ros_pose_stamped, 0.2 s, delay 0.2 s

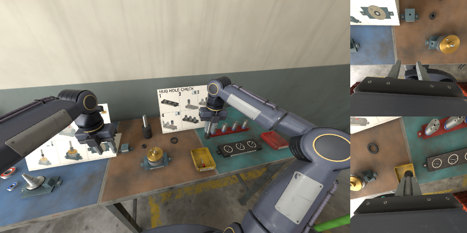R 464 -219 187, 0 0 -100, -5 -100 0, 15. L 377 229 197, 1 -1 -100, 2 -100 1, 42. Base. Camera 59 -9 584, 80 -8 -60, -10 -99 0
right_pose: {position: {x: 0.4642, y: -0.2186, z: 0.1870}, orientation: {x: 1.000, y: -0.024, z: 0.002, w: 0.000}}
right_gripper: {position: 0.0155}
left_pose: {position: {x: 0.3765, y: 0.2294, z: 0.1974}, orientation: {x: 1.000, y: 0.011, z: 0.004, w: 0.006}}
left_gripper: {position: 0.0424}
base: {forward: 0.0000, left: 0.0000, turn_left: 0.000}

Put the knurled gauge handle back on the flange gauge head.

right_pose: {position: {x: 0.4519, y: -0.1173, z: 0.1875}, orientation: {x: 0.997, y: 0.073, z: 0.002, w: -0.001}}
right_gripper: {position: 0.0000}
left_pose: {position: {x: 0.3613, y: 0.2829, z: 0.2124}, orientation: {x: 1.000, y: 0.011, z: 0.002, w: 0.003}}
base: {forward: 0.0000, left: 0.0001, turn_left: 0.000}
